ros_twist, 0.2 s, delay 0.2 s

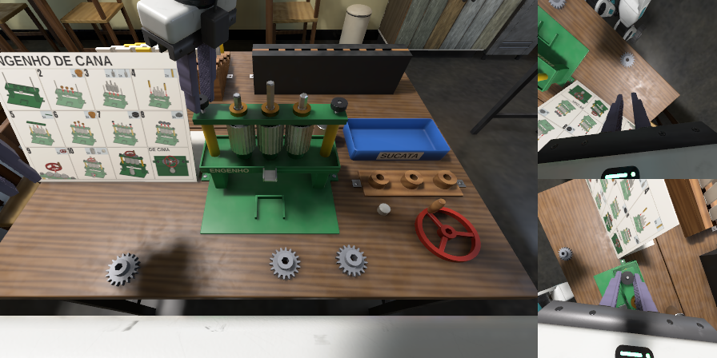R 500 124 250, 11 19 -97, 86 -50 0, 28. L 334 365 233, 0 0 -100, -77 64 0, 20. Base. Head 0 55. Camera 142 0 509, 57 0 -82, 0 -100 0

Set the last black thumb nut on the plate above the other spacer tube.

right_twist: {linear: {x: 0.000, y: 0.000, z: -0.002}, angular: {x: 0.00, y: -0.02, z: 0.02}}
right_gripper: {position: 0.000}
left_twist: {linear: {x: 0.000, y: 0.000, z: 0.000}, angular: {x: 0.00, y: 0.00, z: 0.00}}
left_gripper: {position: 0.020}
cmd_vel: {linear: {x: 0.000, y: 0.000}, angular: {z: 0.00}}
head: {pan: 0.00, tilt: 0.00}
